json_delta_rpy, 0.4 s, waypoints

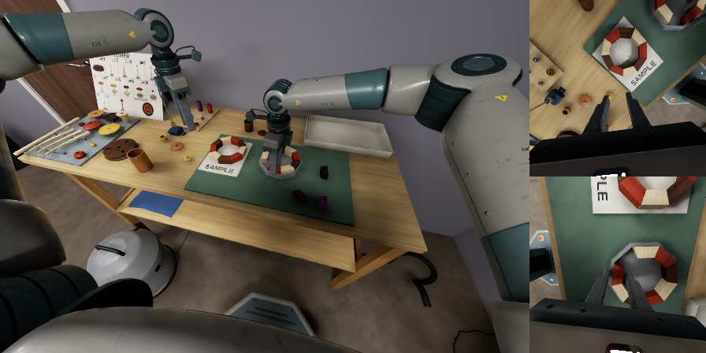R 588 73 51, 1 0 -100, 98 -19 1, 39. L 610 390 174, -1 -1 -100, -65 -76 1, 39. Camera 133 19 520, 64 13 -75, 21 -98 0

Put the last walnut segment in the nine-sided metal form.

{"right": {"position": {"x": -24.1, "y": -26.1, "z": 26.2}, "rotation": {"roll": 0.0, "pitch": 0.1, "yaw": -7.5}}, "left": {"position": {"x": -0.1, "y": 0.0, "z": 0.1}, "rotation": {"roll": 0.1, "pitch": 0.0, "yaw": 0.0}}}
